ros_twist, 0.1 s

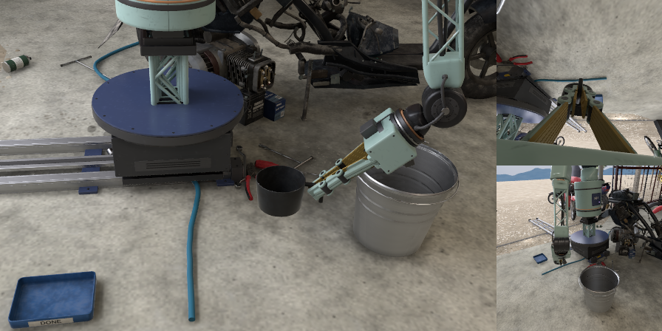R 327 -591 305, -63 19 -75, -33 -94 3, 9. Base. Camera -51 -1490 1013, 18 81 -56, 98 -18 6

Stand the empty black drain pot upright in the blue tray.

twist: {linear: {x: -0.277, y: -0.021, z: -0.117}, angular: {x: 0.08, y: 0.21, z: 0.32}}
gripper: {position: 0.000}
cmd_vel: {linear: {x: 0.000, y: 0.000}, angular: {z: 0.00}}
